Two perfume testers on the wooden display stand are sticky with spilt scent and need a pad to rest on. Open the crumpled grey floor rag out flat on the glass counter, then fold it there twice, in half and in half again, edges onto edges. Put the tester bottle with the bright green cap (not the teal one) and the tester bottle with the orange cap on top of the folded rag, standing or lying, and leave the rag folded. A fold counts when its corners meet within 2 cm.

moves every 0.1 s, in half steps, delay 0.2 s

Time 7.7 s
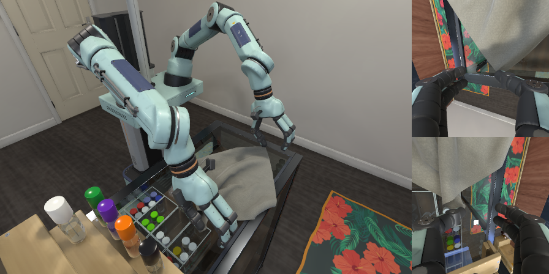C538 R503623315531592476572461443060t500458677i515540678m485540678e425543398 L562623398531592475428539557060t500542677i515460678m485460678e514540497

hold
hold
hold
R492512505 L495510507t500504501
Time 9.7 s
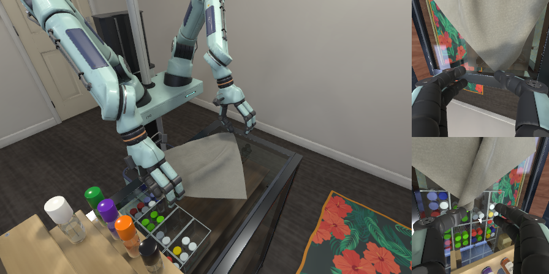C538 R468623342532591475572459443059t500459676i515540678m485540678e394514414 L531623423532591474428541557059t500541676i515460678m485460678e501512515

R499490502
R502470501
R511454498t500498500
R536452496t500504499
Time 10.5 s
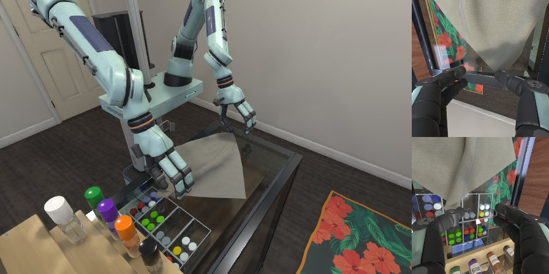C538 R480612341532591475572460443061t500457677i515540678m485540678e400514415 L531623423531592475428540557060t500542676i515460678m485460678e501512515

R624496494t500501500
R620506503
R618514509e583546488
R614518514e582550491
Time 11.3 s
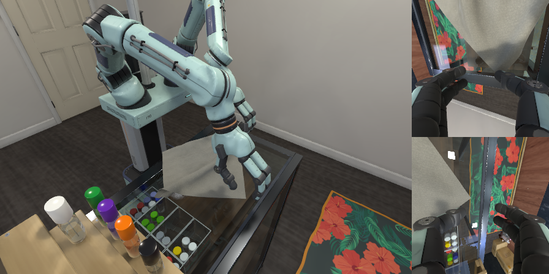C538 R528615342531592475572460443060t500458677i515540678m485540678e435533409 L531623423531592475428540557059t500542676i515460678m485460678e501512515

R508502501
Lt500506502
hold
hold
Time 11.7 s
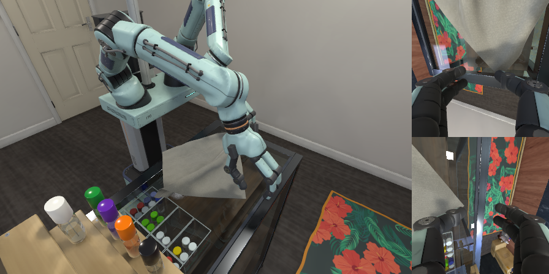C538 R531615343532591475572459443060t500458677i515540678m485540678e438534410 L530623423531592475428540557059t500542676i515460678m485460678e501512515

R500508500
R500516500
R498528499
R498534499
R500534500
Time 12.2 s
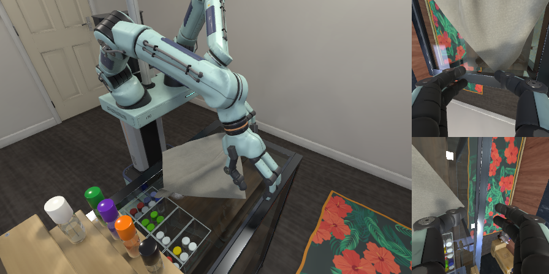C538 R531617343532591475572459443060t500458677i515540678m485540678e437535409 L530623423531592475428540557059t500541677i515460678m485460678e501512515

R500528500 Lt500506501
R500518500
R498512499
R489510502 L499510504
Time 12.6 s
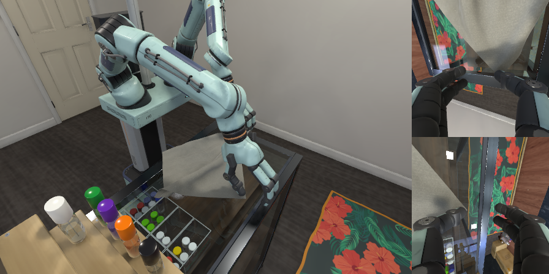C538 R531623343532591475572459443058t500460676i515540678m485540678e438536408 L530623423531592475428540557059t500541677i515460678m485460678e501512515

R474510508t500496501 L495510509
R449508518 L490510516
R428508527t500493501 L484508522t500508501
R416508531t500492501 L481508523
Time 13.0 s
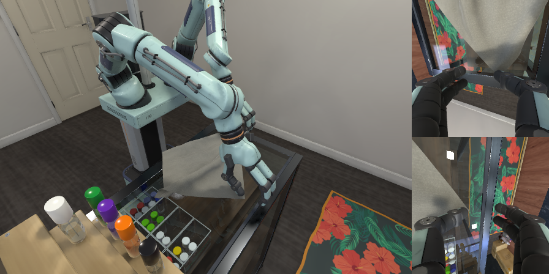C538 R527624345532591475572459443055t500463676i515540678m485540678e433532409 L530624424531592475428540557057t500540676i515460678m485460678e500511516

R411506534t500491501 L481508523t500509501
R410508536t500490501 L479510522
R412508538t500490502 L480508520
R412508538 L480508520t500509501
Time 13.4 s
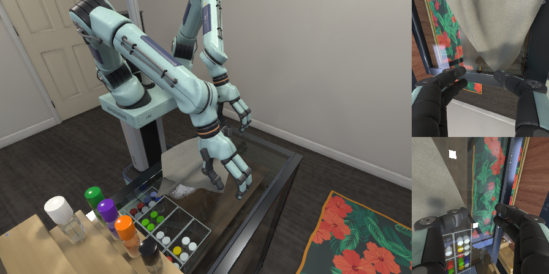C538 R508624352532591474571459443057t500461676i515540678m485540678e419520413 L525624429531591475428540557058t500540676i515460678m485460678e498508518

R413510541t500490502 L479510518t500509501
R413510541 L477510517e494492506
R412510543 L477508517e494492506
R414510543 L477508515t500510501
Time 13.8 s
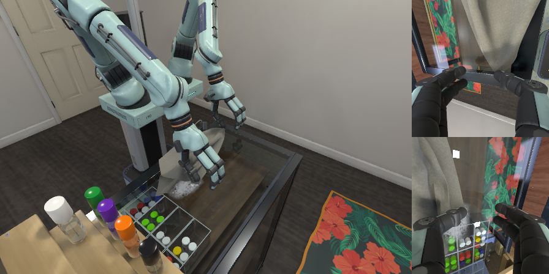C538 R492623360532591474571459443058t500460676i515540678m485540678e406511419 L521624432531591475428540557058t500540676i515460678m485460678e496506521

R414512543t500490501 L476510513
R418512543 L477508511
R425512543 L477508511
R441510534t500489502 L482508508t500509502
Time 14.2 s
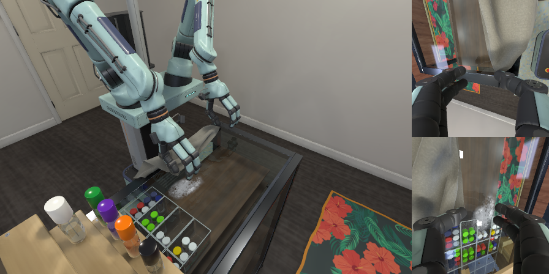C538 R475623369532591474571459443058t500459676i515540678m485540678e395503427 L516624435531591475428540557059t500541676i515460678m485460678e494505522

R460510522 L490508505
R481510510t500489502 L495508502
R492512504
hold
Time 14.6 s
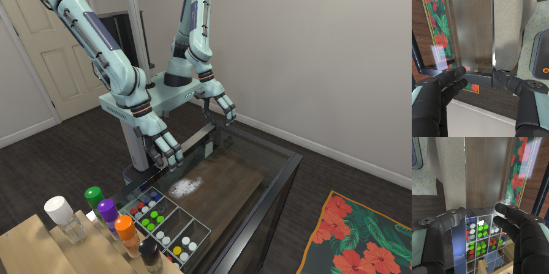C538 R464623375532591475572459443059t500459676i515540678m485540678e389500432 L513623436531592475428540557059t500541676i515460678m485460678e493504522

L500510500
hold
Rt500489501
hold
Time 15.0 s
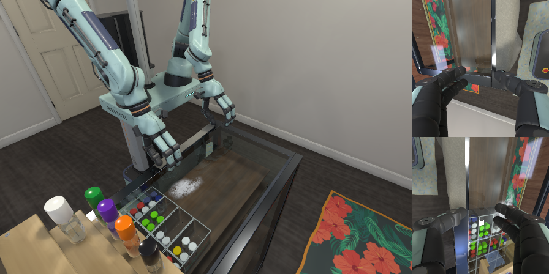C538 R464623375531592475572460443059t500459676i515540678m485540678e389500432 L513623436531592475428540557059t500541676i515460678m485460678e493504522

Rt500488501
hold
Rt500488502
hold
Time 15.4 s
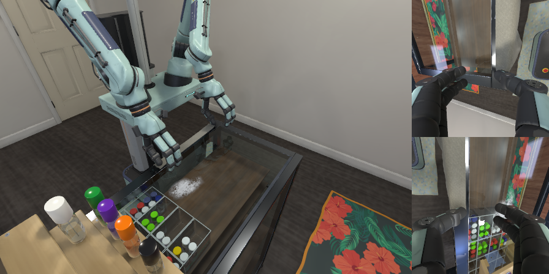C538 R464623375531592475572460443059t500458676i515540678m485540678e389501432 L513623436531592475428540557059t500541676i515460678m485460678e493504522

Rt500489502
hold
hold
R510512489 L512510490
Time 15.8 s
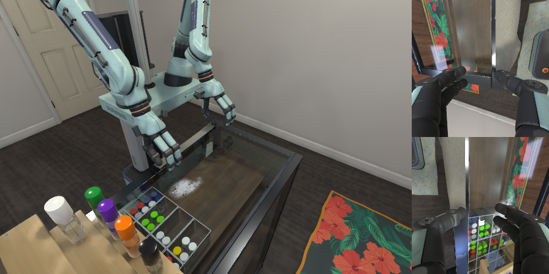C538 R464623375531592475572460443060t500458677i515540678m485540678e389500432 L513623436531592475428540557059t500541676i515460678m485460678e493504522

R525512477t500490501 L527510478
R549512460499500497500e526524463 L551510459499500497500
R567514444498500495500t500494501 L571512445498500495500t500505501
R578514432496500494500t500496501 L583512436t500504501
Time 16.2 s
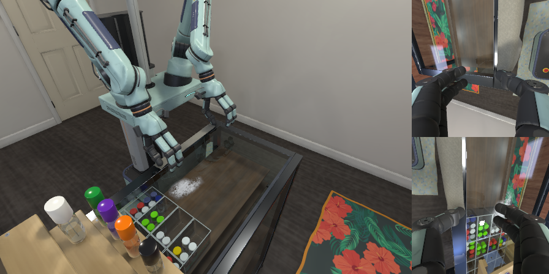C538 R467623372531592475572460443064t500454677i515540678m485540678e392503429 L515623433531592475428540557062t500545677i515460678m485460678e495506520

R583514430t500497501 L588512434496500494500t500503501
R587514431496500494500t500498501 L590512433t500502501
R587514431494500494500t500498501 L590512433496500494500t500501501
R585512429t500498501 L589512430496500494500t500501501
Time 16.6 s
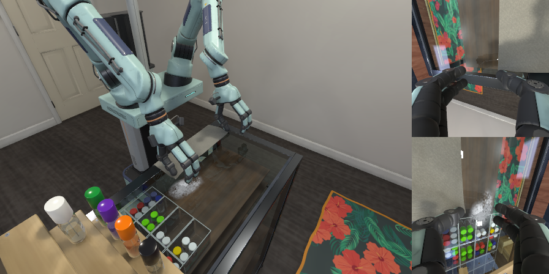C538 R483623359532591475571459443063t500455677i515540678m485540678e403511418 L531623421532591474429541557063t500545677i515460678m485460678e503515513

R585512429t500498501 L589512430496500494500t500501501
R587512432496500494500 L589510432496500492500
R584512433494500494500 L588510434496500492500
R578510437 L582510438496500494500
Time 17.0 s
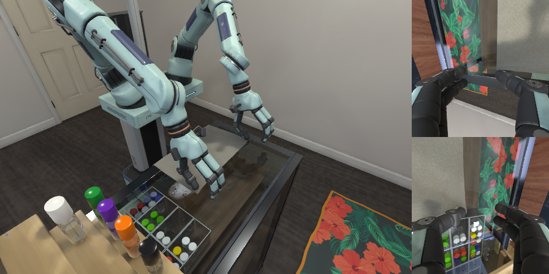C538 R501623345534590474571457444060t500458677i515540678m485540678e415522410 L549623407533590473429543556060t500542677i515460678m485460678e510528504

R572510441495500496500t500496501 L574510442496500494500t500503500
R558510453 L559510454
R540510466 L542510466
R524504481497500497500 L524502481497500497500
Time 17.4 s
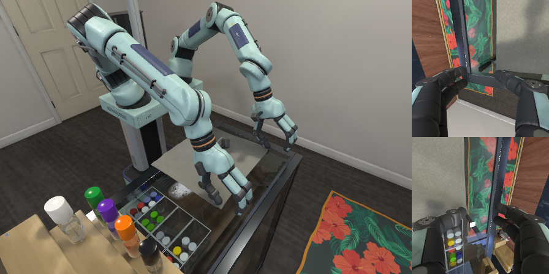C538 R516623333535589472570455444059t500459677i515540678m485540678e427534405 L565623394535589472430545556059t500541677i515460678m485460678e513543495

R512494491 L512492491
R497482503500500500500t500496500e489492500 L497480501500500500500
R486470516503500503500t500500499i500499500m500499500 L484468509503500503500t500501500i500501500m500501500
R466470534509500510500t500505499i500495500m500495500 L458470523509500512500t500495500i500505500m500505500
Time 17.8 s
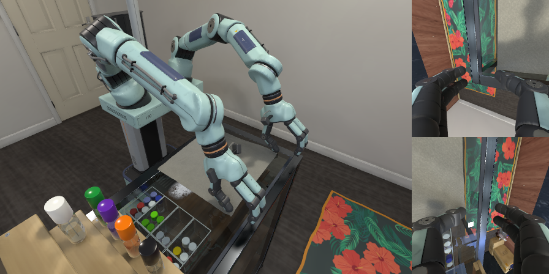C538 R520622330536589472570454445062t500456677i515540678m485540678e429536404 L569622391536589472430546556061t500544677i515460678m485460678e513546494

R449482554515500518500t500509500 L434482536515500518500
R436494566520500526500t500505500i500495500m500495500 L418494545521500525500t500495500i500505500m500505500
R429502572523500530500t500505500i500495500m500495500 L408502549523500530500t500494500i500504500m500504500
R428504574523500530500i500498500m500498500 L409506550523500530500t500498500i500501500m500501500e499492504
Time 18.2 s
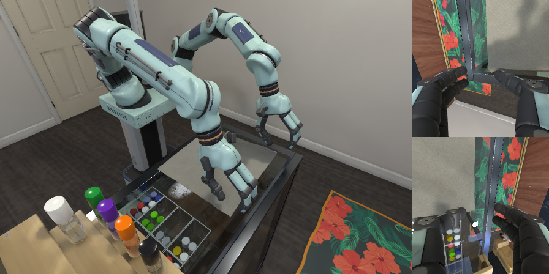C538 R512617339527594479573466442053t500461677i515537678m485536678e425529408 L558617397527594478427534559054t500540677i515464678m485464678e511540496

R432504571523500530500t500510498i500493499m500493499 L412506549524500528500t500494498i500505499m500505499
R445504557519500524500t500502500i500499500m500499500 L431504539519500524500t500498500i500501500m500501500
R463504538513500516500 L452502527513500517500t500497499i500502499m500502499
R480502520509500510500 L476502515507500509500t500500501i500499500m500499500
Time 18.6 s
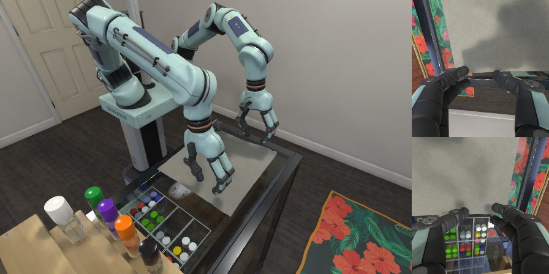C538 R497618354507600494578490438041t500468676i515531678m485531678e424524411 L539618407508600494422510562045t500535676i515468678m485468678e510538497

L490502505
hold
hold
R499506504 L490504492
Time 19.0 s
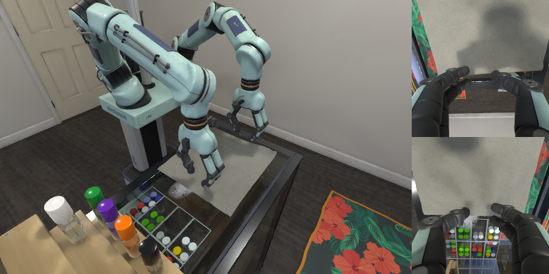C538 R493618358502600499578498438044t500466677i515532678m485532678e424524411 L534618410502600498422503562044t500535677i515468678m485468678e510538497

R496512505 L476512483502498501500
R494522506500498500500 L458524470
R492530505500496500500 L450532463500498500500
R494534506 L458536468
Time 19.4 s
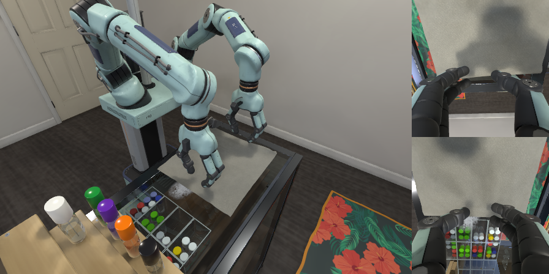C538 R492621358502600499579498438044t500466677i515532678m485532678e424524411 L530621407501600499421502562045t500535677i515467678m485467678e507541493

R496534505 L473532480498498499500
R499526502 L488526491
R501516503 L498514499
R505508508 L506510506
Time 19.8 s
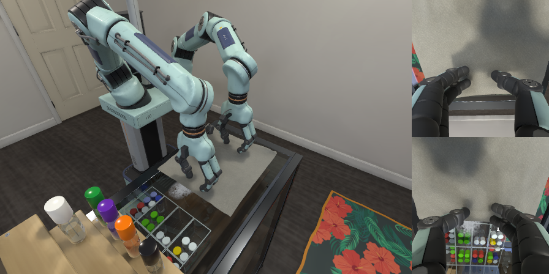C538 R491627359502600499579498439044t500466677i515532678m485532678e424525410 L523627402502600499421502561045t500535677i515467678m485467678e504545489

R513508516 L513510516
R524508528 L527508531t500501500
R534508540 L537508543
R540508549 L542508547
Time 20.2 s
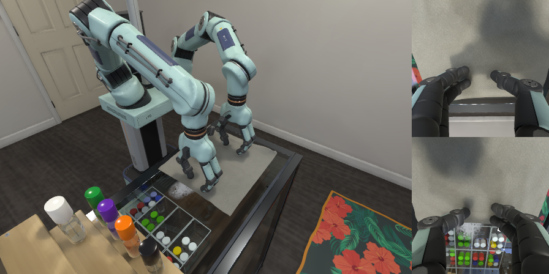C538 R493627362501600499579499439043t500467676i515532678m485532678e425525411 L525627405501600499421502561043t500533676i515467678m485467678e506543491

R541508551e514496509 L544508550t500502501
R539508550 L542508549
R537508545t500498501 L538508548
R529508536m500501500 L531508537t500502501
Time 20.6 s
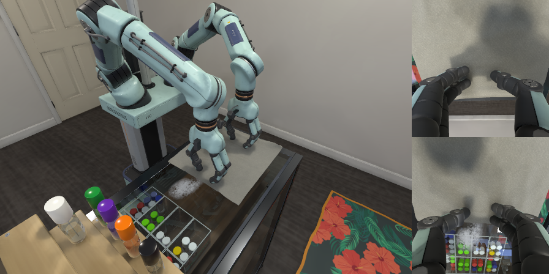C538 R501627372501600499579499439043t500467676i515532678m485532678e429524413 L533627414501600498421502561043t500533676i515467678m485467678e513536499

R519508524 L523508525
R510508512 L512508513t500503501
L506508506501500498500
Rt500498502
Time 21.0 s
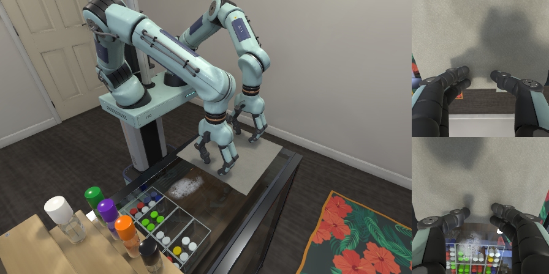C538 R506627378501600499579499439043t500467676i515532678m485533678e432524415 L538627420501600498420502561043t500533676i515467678m485467678e516533504

hold
L502508501
hold
hold
Lt500503502
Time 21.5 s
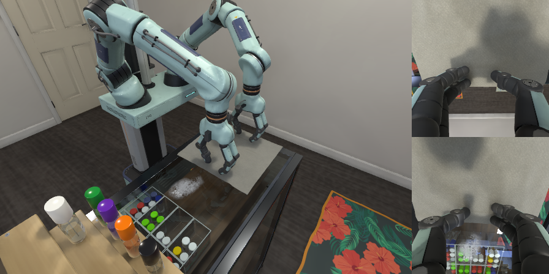C538 R506627378501600499579499439043t500467677i515532678m485533678e432524415 L538627420501600499420502560044t500534677i515467678m485467678e516533504

Rt500497500
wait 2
R496508494 L497510497
R490508488 L491510488
R479508475 L483510477
R473508464 L476510468
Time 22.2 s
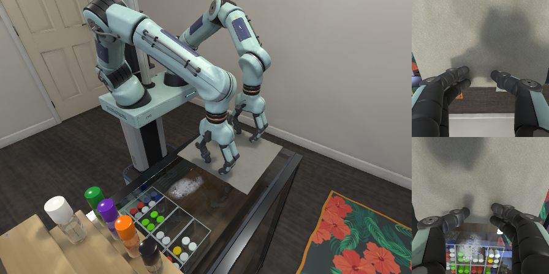C538 R505627378501600499579499439044t500466676i515532678m485533678e431524415 L537627419501600499420502560044t500534677i515467678m485467678e515534503

R468508459 L469510461t500502500e484524473
R466508458 L469510461
R467508456 L468510459
R467508456 L468508459
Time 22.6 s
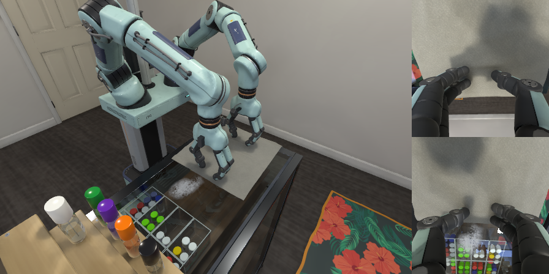C538 R499627370501600500579499439044t500465676i515532678m485533678e428524412 L531627412501600499420501561045t500535677i515467678m485467678e512538497

R467508456 L469508461
R469508461 L473508464
R477508470t500499501 L481508472
R484508479 L486506480t500501500
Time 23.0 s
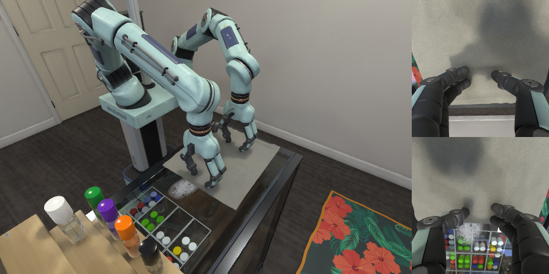C538 R493627362501600500579499439045t500465676i515532678m485533678e425525410 L525627404501600499421502561045t500535677i515467678m485467678e506544491

R491508488 L495500490
R496508494 L501490498
L510476508t500499500
L518466519t500496499i500502500m500502500
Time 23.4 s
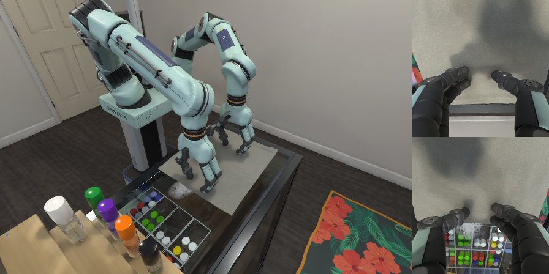C538 R491627360501600500579499439044t500466677i515532678m485533678e424526410 L523627402502600499420502561045t500535677i515467678m485467678e504545489

L529470536t500493498i500505499m500505499
L537478545t500499500i500500501m500500501
L532488539t500502501
Rt500499501 L522494527i500497501m500497501
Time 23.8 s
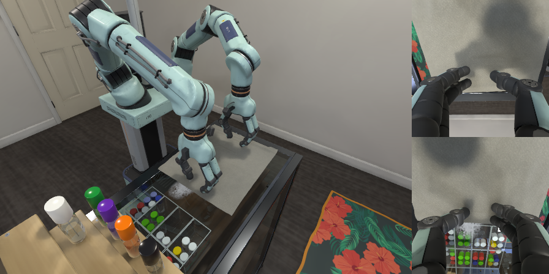C538 R491627360501600500579499439044t500466677i515532678m485533678e424526409 L529620409502600498420503561038t500531675i515470677m485470677e508537496

L510498512
hold
hold
L501500498
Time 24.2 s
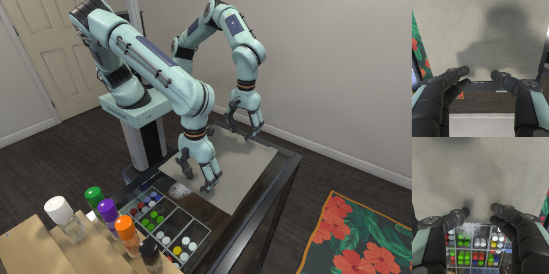C538 R491627360501600500579499439044t500466677i515532678m485533678e424526410 L532620413502600498420502561044t500534677i515467678m485467678e510535499

hold
L500504500
L499510502
L501520503
L501530504
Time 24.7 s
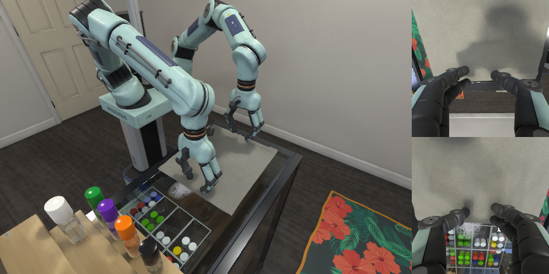C538 R491627360501600500579499439044t500466677i515532678m485533678e424526410 L532620413502600498421502561044t500534677i515467678m485467678e510535499

L501534504
L501530504
L501522503
L500514500
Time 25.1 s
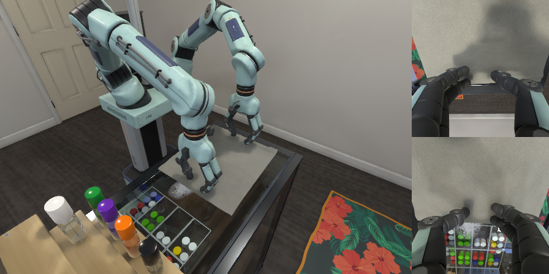C538 R491627360501600500579499439044t500466677i515532678m485533678e424526410 L532626413502600498421502561044t500534677i515467678m485467678e511536499

Rt500499500
hold
hold
Rt500504500i500497500m500497500 Lt500497501i500504500m500504500
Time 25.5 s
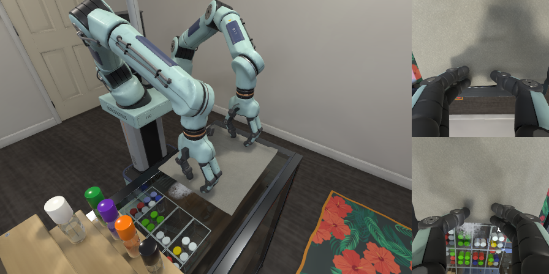C538 R491627360501600499579499439044t500466677i515532678m485533678e424526409 L532627414501600499421502561043t500533676i515467678m485467678e512536499

Ri500495500m500495500 Lt500496501i500506500m500506500
Rt500504500
Rt500504500i500495500m500495500 L503510499t500495500i500506500m500506500
Rt500504500i500495500m500495500 Lt500495500i500506500m500506500
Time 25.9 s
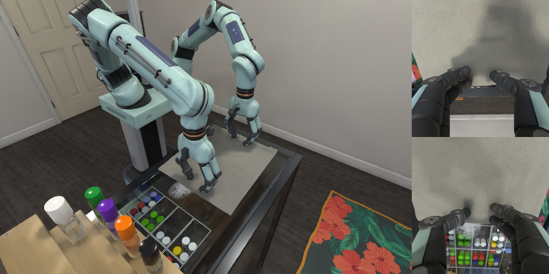C538 R491627360501600499579499439037t500469676i515528678m485529678e424526409 L532627414501600499421502561035t500530677i515472678m485472678e512536498

Ri500495500m500495500 Lt500495500i500506500m500506500
Rt500504500i500495500m500495500 Lt500495500i500506500m500506500
Ri500495500m500496500 Lt500496501i500506500m500506500
Rt500503501i500495500m500496500 Lt500496501i500506500m500506500
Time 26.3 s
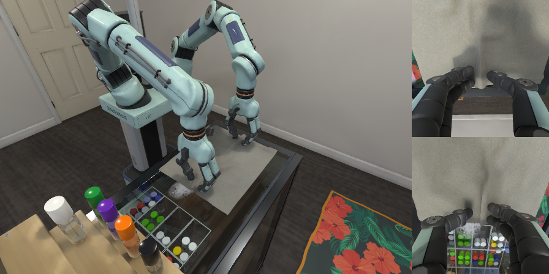C538 R491627360501600499579498439027t500473676i515523678m485524678e424526410 L532627414501600499420502561023t500524676i515479678m485479678e512536498

Rt500503501i500496500m500496500 Lt500496501i500506500m500506500
Rt500503501i500496500m500496500 Lt500496501i500506500m500506500
Rt500504500i500495500m500496500 Lt500496501i500506500m500506500
Rt500504500m500496500 Lt500496500i500506499m500506499
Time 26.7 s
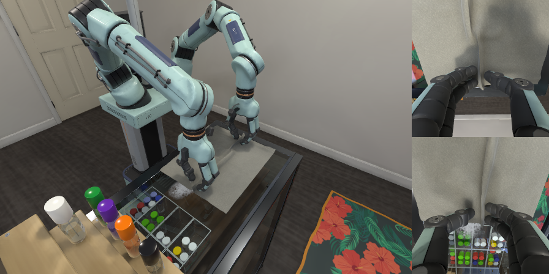C538 R491627360501600499579498439018t500478676i515518678m485519678e424526410 L532627414501600499420502561010t500518676i515486678m485486678e512536499

Ri500495500m500496500 Lt500495500i500506499m500506499
Rt500503501i500496500m500496500 Lt500496500i500505500m500505500
Rt500503501i500496500m500496500 Lt500496500i500505500m500505500
Rt500503501i500496500m500496500 Lt500497501i500505500m500504500
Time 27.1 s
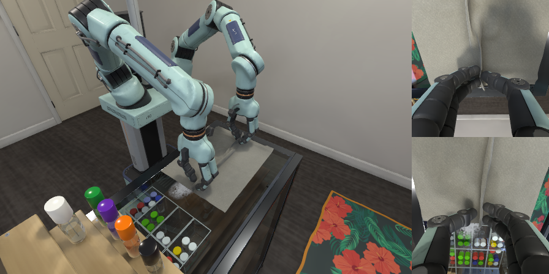C538 R491627360502600499579498439008t500483676i515512678m485514678e424526410 L532627414502600498421502561000t500511676i515492678m485492678e512536499

Rt500503500i500496500m500496500 Lt500501501i500501500m500501500
Rt500503500i500496500m500496500 Lt500495498i500505498m500505498
Rt500503501i500496500m500496500 Lt500491496i500509496m500509496
Ri500496500m500496500 Lt500488494i500511495m500511495
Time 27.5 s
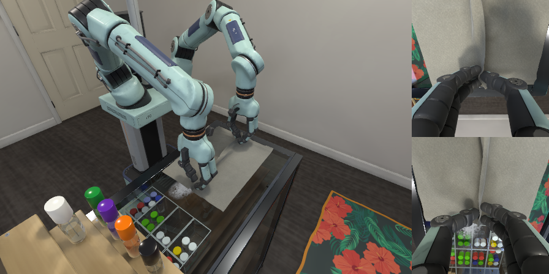C538 R491627360502600499579498439000t500488676i515508678m485509678e424526410 L532627414502600498421502561000t500511677i515493679m485493679e512536499

Rt500503501i500496500m500496500 Lt500488495
Rt500504500i500496500m500496500
Rt500502499i500498499m500499499
Rt500507497i500494497m500495497
Rt500511495i500490496m500491496
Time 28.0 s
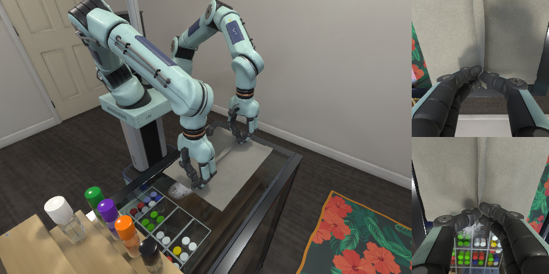C538 R491627360502600499579498439000t500490677i515506679m485507678e424525410 L532627414502600498421502561000t500510676i515494678m485494678e512536499

R500500500t500512495i500489496m500490496 L500502500
R502488501 L501490498
R502474501 L499476497
R501464503 L499466497500498500500
R501472503 L498472499
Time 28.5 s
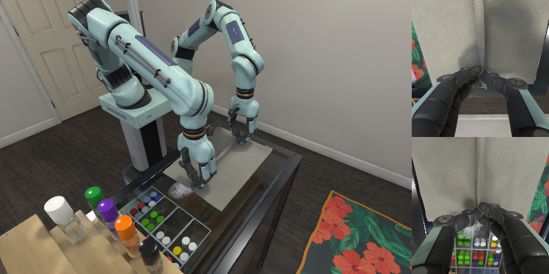C538 R491626360502600499579498439000t500490676i515505678m485506678e423524410 L532626413502600499421502561000t500510676i515494678m485494678e511535499

R502488501
L500498500
L500500500
hold
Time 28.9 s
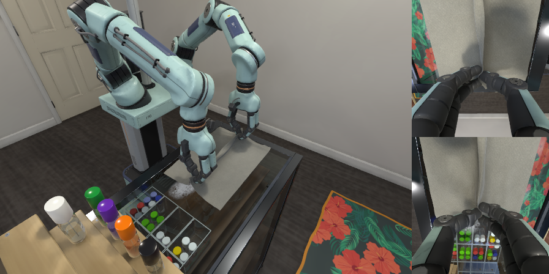C538 R491621360502600499579498439000t500490676i515505678m485506678e423523411 L532622413502600499420502560000t500510676i515494678m485494678e510535499

R494496504 L494496504
R485490512 L483490511
R467480526 L468480523500502500500
R450470539 L450470537e495448538
